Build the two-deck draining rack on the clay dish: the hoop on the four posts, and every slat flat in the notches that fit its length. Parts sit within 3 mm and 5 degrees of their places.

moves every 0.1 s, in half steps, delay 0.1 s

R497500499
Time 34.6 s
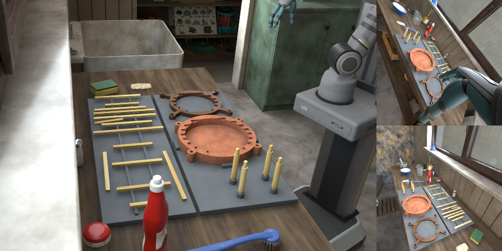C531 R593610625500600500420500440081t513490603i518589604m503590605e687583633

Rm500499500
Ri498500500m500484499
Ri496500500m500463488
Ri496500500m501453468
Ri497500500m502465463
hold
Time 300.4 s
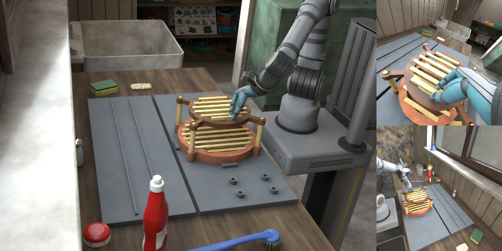C531 R545655532465589470475522594000t514530605i513550606m505534554e609577581

hold
Rt500503499i501495498
Rt500501500i500498500
Rt500501500i500501500
Rt500499500i500501500
Rt500498500i500502500
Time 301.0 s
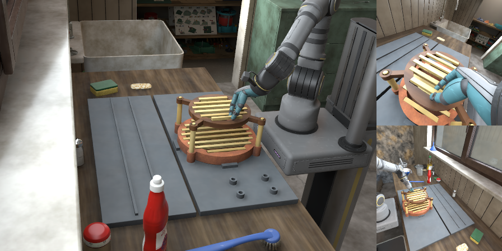C531 R545655532465589470475522594001t514529605i513551606m505534554e609577581

Rt500497500i500502500
Rt500496500i499504500
hold
Ri499504500
hold
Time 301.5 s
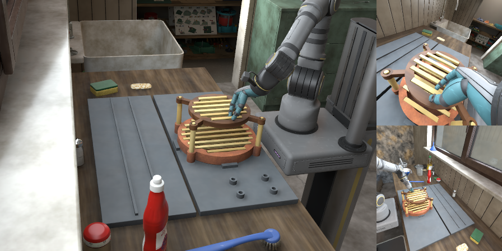C531 R545655531465589470475522594006t513525605i513554606m505534554e609577581

hold
hold
R498498501
R498496501i500501500
R498494501
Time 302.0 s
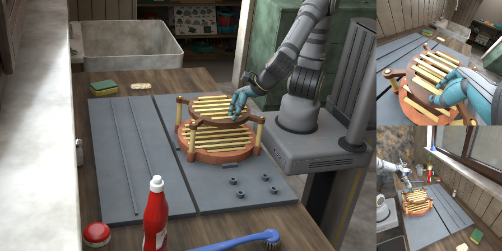C531 R545655531465589470475522594008t513524605i513556606m505534554e609577581

R498486501
R498476501i500499500
R496460500
R490444499i500498500m500501503
R483436496t499501500i500498500m500502506
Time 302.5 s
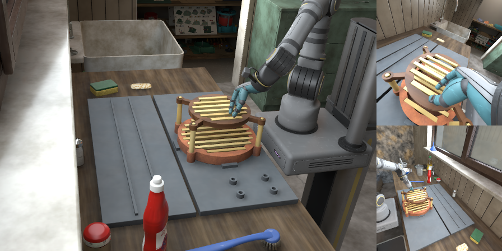C531 R545651531465589470475522594008t513524605i513556606m505534554e610577582

R475434494i500498500
R464438492t499501499
R456444490t500501499
R453460489m501500502
R454476491
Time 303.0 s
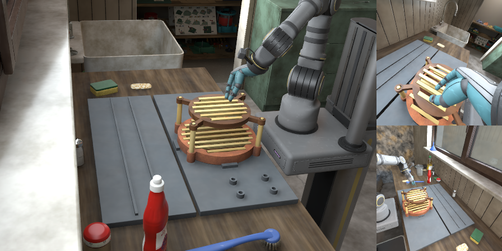C531 R540638530465589470475522594007t513525605i513554606m505535559e610577582

R465492493
R479502497m500501501
hold
hold
R498502501m500501501
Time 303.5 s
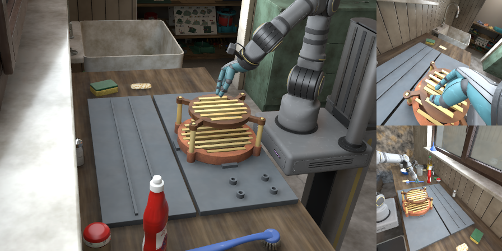C531 R533635528465589470475522594006t513526604i513554606m506536561e608576577

hold
hold
hold
hold
hold
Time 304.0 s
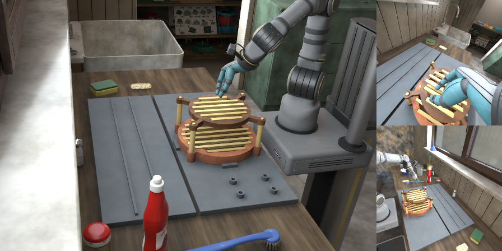C531 R533635528465589470475522594007t513526604i513554606m506537562e608576577

hold
hold
hold
hold
hold
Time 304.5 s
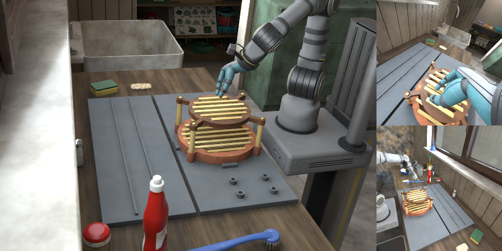C531 R533635528465589470475522594007t513526604i513554606m506537562e608576577

done
